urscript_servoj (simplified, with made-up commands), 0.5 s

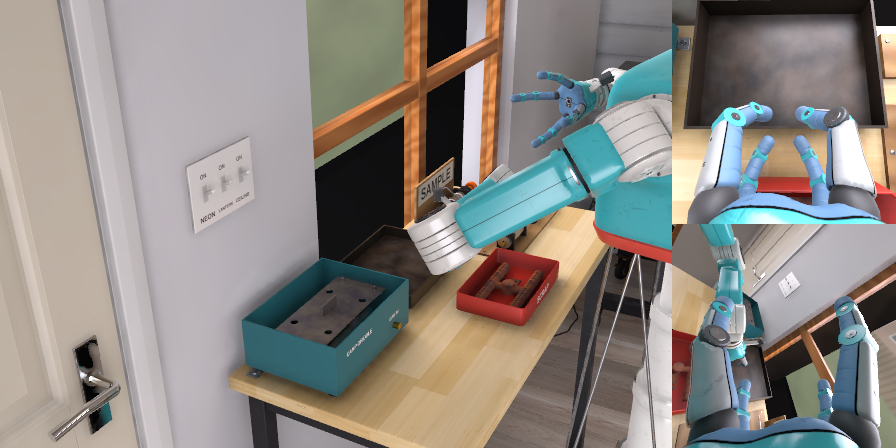R joints 22 26 -26 141 55 -50 83, 341 -11 349, 34 94 -7, 94 -33 9, 126, tips 0 -73 123, 72 0 123, 0 72 123, -72 0 123. L joints 46 39 -71 116 -161 92 48, 443 170 64, 57 12 -81, 71 -58 41, 38, tips 0 26 123, 26 0 123, 0 -25 123, -26 0 123. Torso joints 565. Base. Camera -396 1367 824, 62 -66 -42, -74 -67 -4
right: servoj([0.3791, 0.4553, -0.4564, 2.4581, 0.9549, -0.8808, 1.4404])
right: rq_move(0)
right: set_thumb([0.000, -0.073, 0.123])
right: set_index([0.072, 0.000, 0.123])
right: set_middle([0.000, 0.072, 0.123])
right: set_ring([-0.072, 0.000, 0.123])
left: servoj([0.7995, 0.6734, -1.2382, 2.0173, -2.8132, 1.5980, 0.8439])
left: rq_move(178)
left: set_thumb([0.000, 0.026, 0.123])
left: set_index([0.026, 0.000, 0.123])
left: set_middle([0.000, -0.025, 0.123])
left: set_ring([-0.026, 0.000, 0.123])
set_torso([0.565])
set_base([0.000, 0.000, 0.0000])

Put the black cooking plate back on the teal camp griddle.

right: servoj([0.3810, 0.4551, -0.4550, 2.4591, 0.9550, -0.8827, 1.4427])
left: servoj([0.7811, 0.6499, -1.2779, 1.9418, -2.8532, 1.5377, 0.8646])
left: set_thumb([0.000, 0.025, 0.123])
left: set_index([0.025, 0.000, 0.123])
left: set_ring([-0.025, 0.000, 0.123])
set_base([0.000, 0.000, -0.0001])
